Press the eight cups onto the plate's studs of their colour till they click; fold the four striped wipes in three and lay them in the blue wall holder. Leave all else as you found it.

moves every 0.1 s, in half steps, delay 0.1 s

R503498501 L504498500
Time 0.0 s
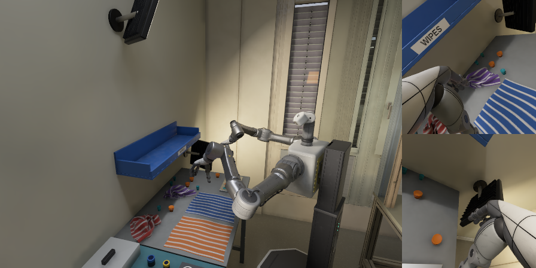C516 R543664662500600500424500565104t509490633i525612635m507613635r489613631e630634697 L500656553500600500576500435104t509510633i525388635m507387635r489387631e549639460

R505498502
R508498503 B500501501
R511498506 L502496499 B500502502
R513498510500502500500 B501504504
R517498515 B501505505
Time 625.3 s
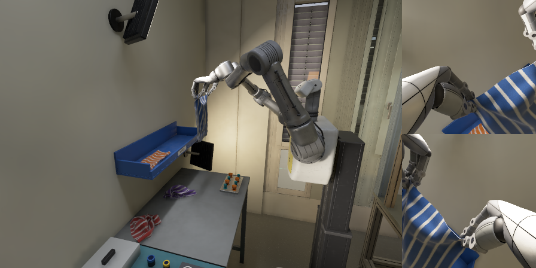C516 R509539621462593502407462505000t517544635i526552635m506552636r489552632e611551663 L494539574465593515585538464000t518454635i526444636m506447636r489448632e562491471

Rt503524490 Lt502478491
Rt503524490 Lt502478491
Rt503524490 Lt502478491
Rt503524490 Lt502478491
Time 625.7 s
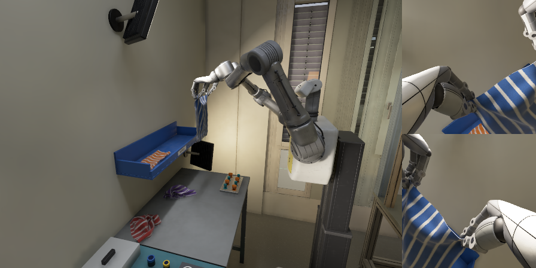C516 R509539621462593502407462505000t517544635i526552635m506552636r489552632e611551663 L494539574465593515585538464000t518454635i526444636m506447636r489448632e562491471

Rt503524490 Lt502478491
Rt503524490 Lt502478491
Rt503524490 Lt502478491
Rt503524490 Lt502478491
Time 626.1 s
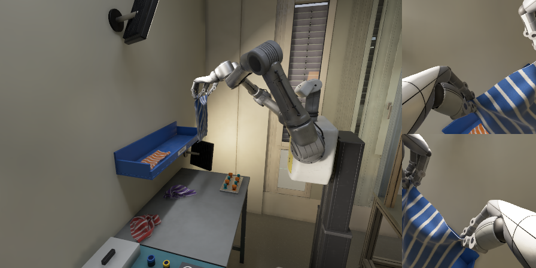C516 R509539621462593502407462505000t517544635i526552635m506552636r489552632e611551663 L494539574465593515585538464000t518454635i526444636m506447636r489448632e562491471

Rt503524490 Lt502478491
Rt503524490 Lt502478491
Rt503524490 Lt502478491
Rt503524490 Lt502478491
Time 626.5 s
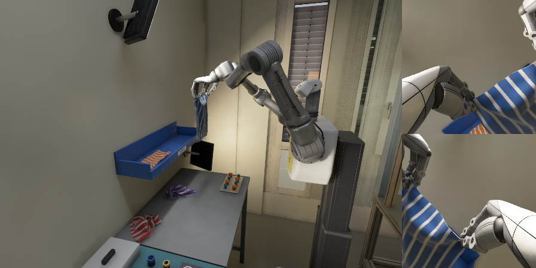C516 R509539621462593502407462505000t517544635i526552635m506552636r489552632e611551663 L494539574465593515585538464000t518454635i526444636m506447636r489448632e562491471

Rt503524490 Lt502478491
Rt503524490 Lt502478491
Rt503524490 Lt502478491
Rt503524490 Lt502478491
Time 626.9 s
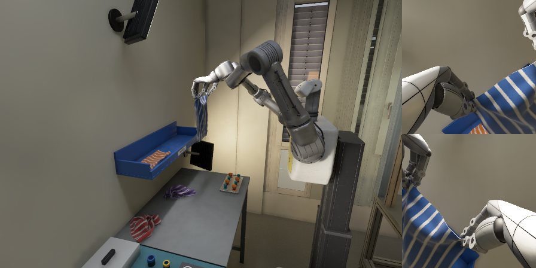C516 R509539621462593502407462505000t517544635i526552635m506552636r489552632e611551663 L494539574465593515585538464000t518454635i526444636m506447636r489448632e562491471

Rt503524490 Lt502478491
Rt503524490 Lt502478491
Rt503524490 Lt502478491
R496496501t503524490 L496498501t502478491
R483496512501500504500t503524490 L482498510501500502500t502478491
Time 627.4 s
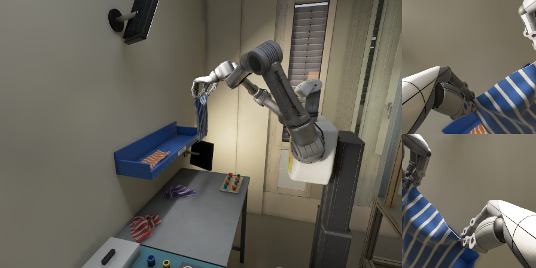C516 R509539621462593502407462505000t517544635i526552635m506552636r489552632e611551663 L494539574465593515585538464000t518454635i526444636m506447636r489448632e562491471

R466494526502500506500t503524490 L463500523504500505500t502478491
R452494539501500508500t503524490 L447500532505500509500t502478491
R444494546501500510500t503524490 L437500538506500511500t502478491e470524550
R441494545502502512500t503524490 L437500538506500511500t502478491
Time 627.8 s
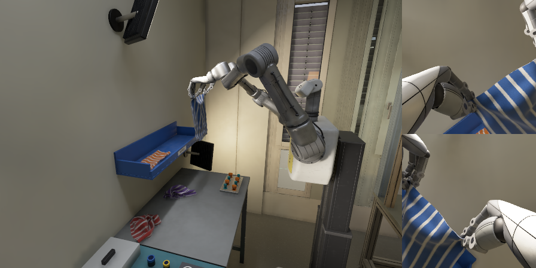C516 R502537627459591502409459504000t517544635i526552635m506552636r489552632e609553662 L487538579463591516584541464000t518454635i526444636m506447636r489448632e558494477

R439494539502502512500t503524490 L437498533506500511500t502478491
R437498532502500512500t503524490 L435500526506500511500t502478491
R432500525502500512500t503524490 L431500521506500511500t502478491e464540544
R429502521502500512500t503524490 L429502520506500511500t502478491e466542543
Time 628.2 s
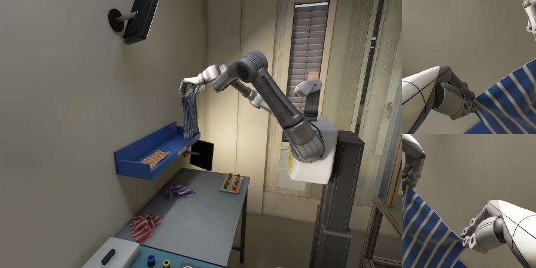C516 R489537636453588502412453504000t517544635i526552635m506552636r489552632e602556660 L472539587457588518581547466000t518454635i526444636m506447636r489448632e552500485

R429502520502500512500t503524490 L429502520506500511500t502478491e464546544
R429504520502500512500t503524490 L429504520506500511500t502478491e461550542
R429506520502502512500t503524490 L429508520506500511500t502478491e462554544
R430510519501502510500t503524490 L430512519505500509500t502478491
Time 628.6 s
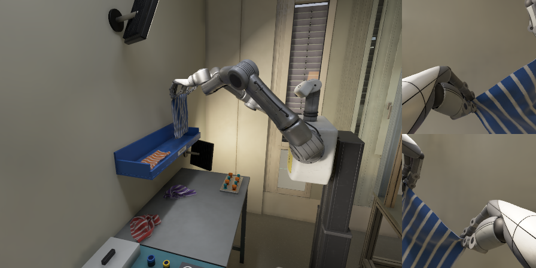C516 R473538642447585503415447504000t517544635i526552635m506552635r489552632e593559656 L457540592451585521578553467000t518454635i526444636m506448636r489448632e545508493

R434518518501500508500t503524490 L434522518504500507500t502478491
R438530516500500506500t503524490 L438532516t502478491
R442538515t503525490e461516471 L442540515502500506500t502478491
R446542514501502504500t503525490 L447542513t502478491
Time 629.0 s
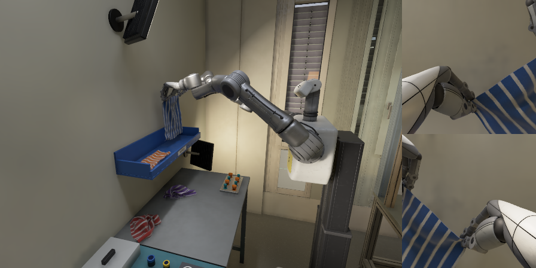C516 R459542646443582503418443504000t517544635i526552635m506552635r489552632e584561650 L442544597448583522576556468000t518454635i526444636m506448636r489448632e538519501

R463540508t503525490 L465542508t502478491
R489540497500500500500t503525490 L491540499502500499500t502478491e487534519
R518534490501500496500t503525490 L520534489499500496500t502478491
R537528485501500491500t503525490 L541526484497500492500t502478491
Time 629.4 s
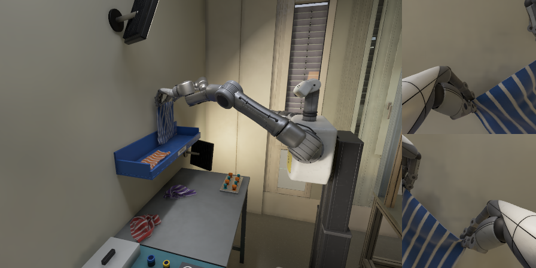C516 R450552649443582503418443504000t517544635i526552635m506552635r489552632e579565648 L434554599448582522576557468000t518454635i526444636m506448636r489448632e534528506

R547522482501500489500t503525490 L548522480496500489500t502478491
R548524480497500486500t503525490 L548524480496500487500t502478491
R544526481497500486500t503524490 L544528479494500487500t502478491
R540532482499500485500t503524490 L542532482494500487500t502478491
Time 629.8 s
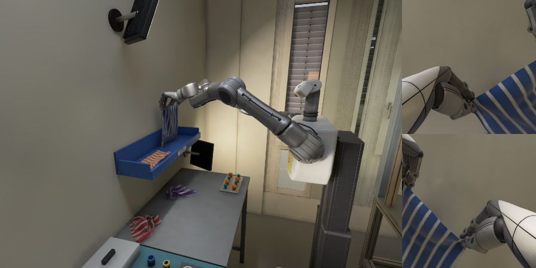C516 R459557646449586503414449505000t517544635i526552635m506552635r489552632e585567652 L443559597453586520579551467000t518454635i526444636m506447636r489448632e535523501

R539534483500498487500t503524490 L539534485496500487500t502478491e505488496
R539536483500498487500t503524490 L539536485496500489500t502478491
R537538485498500488500t503524490 L539538485494500489500t502478491
R537538485498500488500t503524490 L539538483494500489500t502478491
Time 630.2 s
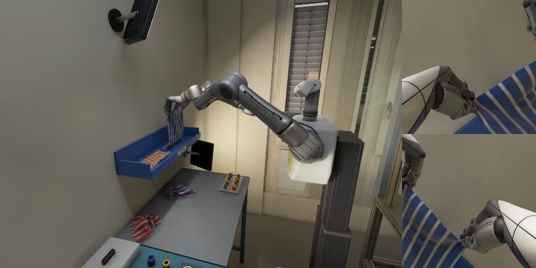C516 R467565644456590503410456504000t517544635i526552635m506552635r489552632e591569657 L451567594460590517583543465000t518454635i526444636m506447636r489448632e537519498

R533538485499500490500t503524490 L533538485497500491500t502478491
R529534486501500489500t503524490 L529534486497500491500t502478491
R524528490501500491500t503524490e513500506 L524528490497500492500t502478490
R518518490500500494500t503524490e505498503 L520518491496500495500t502478490
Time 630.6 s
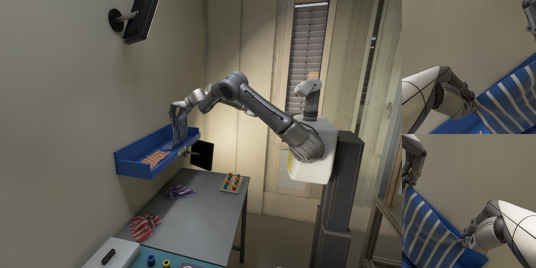C516 R474574641463593502407463505000t517544635i526552635m506552635r489552632e595572660 L458575592466593515586537464000t518454635i526444636m506447636r489448632e536518495

R514508491t503524490 L515510493t502478491
Rt503524490 L506502494499500498500t502478491
Rt503524490 Lt502478491
Rt503524490 Lt502478491
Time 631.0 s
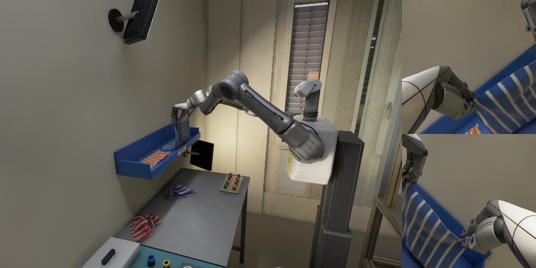C516 R476577641466594502406465505000t517544635i526552635m506552636r489552632e597571661 L460578591469594513587534463000t518454634i526444636m506447636r489448632e537518495

Rt503524490 Lt502478491
Rt503524490 Lt502478491
Rt503524490 Lt502478491
Rt503524490 Lt502478491
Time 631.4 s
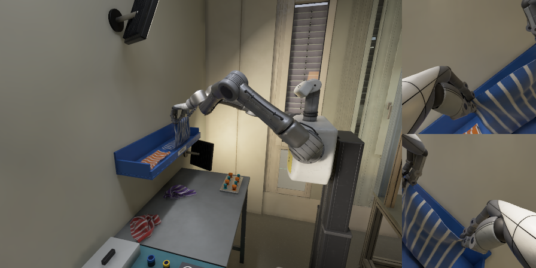C516 R476577641466594502406466505000t517544635i526552635m506552636r489552632e597571661 L460578591469594513587534463000t518454634i526444636m506447636r489448632e537518495

Rt503524490 L503496495t502478491
R501498496t503524490 Lt502478491
Rt503524490 Lt502478491
Rt503524490 Lt502478491
Rt503524490 Lt502478491
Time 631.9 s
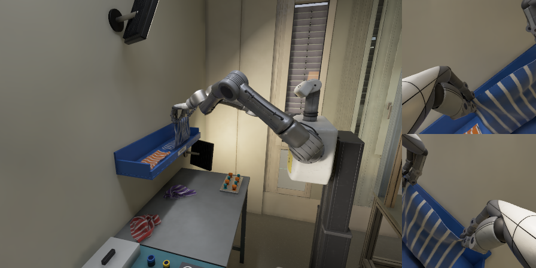C516 R476577640466594502406466505000t517544635i526552635m506552636r489552632e597571661 L460578591469594513587534463000t518454634i526444636m506447636r489448632e537518495

Rt503524490 Lt502478491
Rt503524490 Lt502478491
Rt503524490 Lt502478490
Rt503524490 Lt502478490
R501498496t503524490 L501500496t502478491
R491506499t503524490 L491508499501500502500t502478491
R480514503501498502500t503524490 L482516504501500504500t502478491
R469526508500500506500t503524490 L471526508503498508500t502478491e483534525
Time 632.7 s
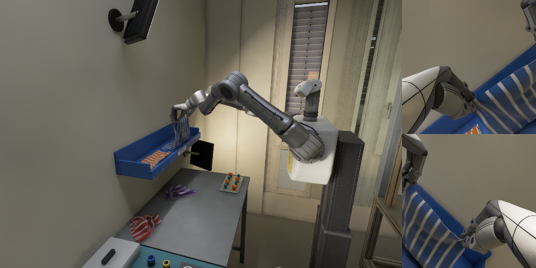C516 R475577641466594502406466505000t517544635i526552635m506552636r489552632e596572660 L459579591468594513586535463000t518454634i526444636m506447636r489448632e536518495

R463534510501502510500t503524490 L463534510505498509500t502478491e479542526
R463540510502504512500t503524490 L461538511506500511500t502478491
R465540508503508514500t503524490 L465540508506500513500t502478491
R464540506501510516500t503524490 L466538507507498515500t502478491e464568512
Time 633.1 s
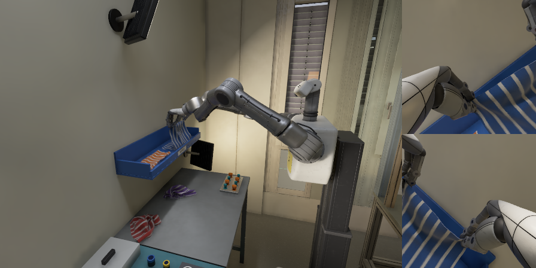C516 R467585644460591503409459506000t517544635i526552635m506552635r489552632e593577659 L451586594462591515584541465000t518454634i526444636m506447636r489448632e532525499

R464538506501510516500t503524490 L466538507507498515500t502478491e461578509
R465540509503510516500t503524490 L465540508507498515500t502478491
R463540510503508516500t503524490 L463540508507498515500t502478491
R463542510503508516500t503524490 L463542508507498515500t502478491
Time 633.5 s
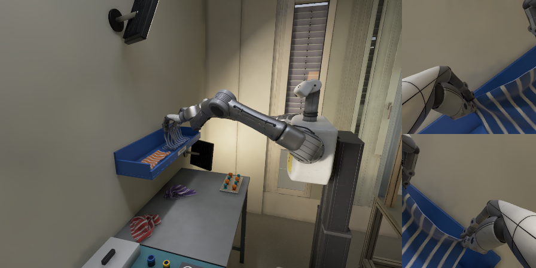C516 R458593646450587507414450512000t517544635i526552635m506552635r489552632e590587656 L443595596453586518580550468000t518454635i526444636m506447636r489448632e526538500

R465542509503510516500t503525490 L465542509506498513500t502478491
R468542506503510514500t503525490 L466542507506498513500t502478491
R478538503501508510500t503525490 L477538506506500511500t502478491
R503528495500502500500t503525490 L501528496501500502500t502478491e496530512
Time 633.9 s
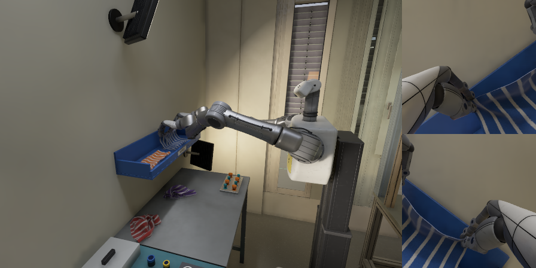C516 R451602649443581512420442516000t517544635i526552635m506551635r489552632e585598652 L435604599446581520576558471000t518454635i526444636m506447636r489448632e522551503

R530518488499496490500t503525490 L526518489497500491500t502478491e504494505
R544514485497494484500t503525490 L541510484496500487500t502478491
R544516485497494484500t503525490 L543516484495500485500t502478491
R537520484497494484500t503525490 L537520484495500485500t502478491
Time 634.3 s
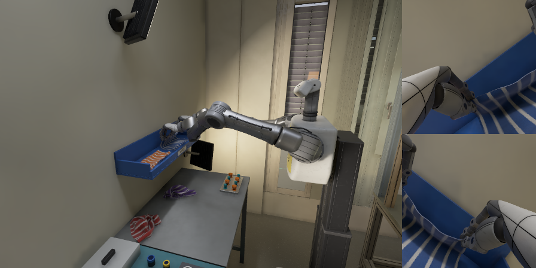C516 R456607647449585509416448515000t517544635i526552635m506551635r489552632e588599653 L440608598450585519579553470000t518454635i526444636m506447636r489448632e522551503

R533526485497494484500t503525490 L533526485493500485500t502478491
R531528485497496484500t503525490e512486511 L531528485493500485500t502478491
R530528490499498485500t503524490 L532528487496500487500t502478491
R530524490499498490500t503524490 L532524487496500489500t502478491
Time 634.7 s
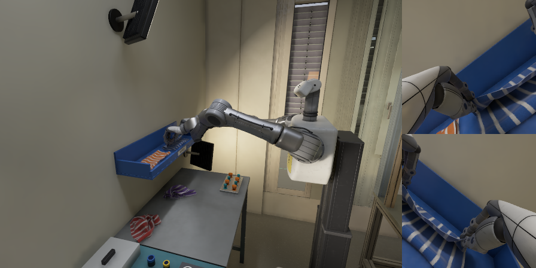C516 R463613644458590506411457513000t517544635i526552635m506552635r489552632e592597657 L446614595459590516584544468000t518454635i526444636m506447636r489448632e522548501

R526522489499498492500t503524490 L527520487497498491500t502478490e503500508
R518516490500498494500t503524490 L520514489t502478490e503500509
R513512494500498494500t503524490 L515510493499500496500t502478491
R507506496t503524490 L506506494497500497500t502478491
